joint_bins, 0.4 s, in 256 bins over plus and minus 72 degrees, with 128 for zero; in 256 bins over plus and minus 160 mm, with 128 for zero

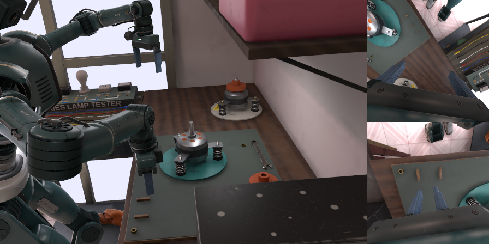R joints 94 68 -109 125 -99 76 -116, 358 -276 894, 1 0 -100, 11 99 0, 28. L joints 103 43 -86 95 -79 101 -100, 474 204 1082, 0 0 -100, -45 89 0, 110. Torso joints 397. Base. Camera 258 -1051 1455, 23 87 -44, 96 -29 -6

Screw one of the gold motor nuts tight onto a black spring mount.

119 151 121 136 114 120 113 64 128 128 128 128 128 128 128 255 128 128 128 128
